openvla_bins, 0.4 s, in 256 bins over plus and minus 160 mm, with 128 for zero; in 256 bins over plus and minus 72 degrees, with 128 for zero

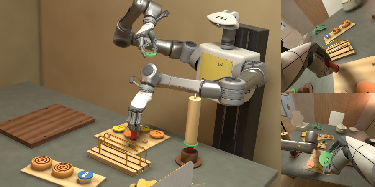R 41 -187 1904, 24 97 1, -74 20 -65, 34, tips 13 15 134, 16 82 135, 7 48 68, -11 47 60. L -25 137 1717, -6 94 34, 39 -29 87, 21, tips 15 -31 134, 25 -69 135, 7 -69 135, -11 -63 132. Base. Camera 822, 5 -94 -34

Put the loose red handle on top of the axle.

131 130 124 128 128 128 47 128 128 128 128 128 128 128 128 128 128 128 128 173 98 77 127 129 129 15 128 128 128 128 128 128 128 128 128 128 128 128 128 128 128
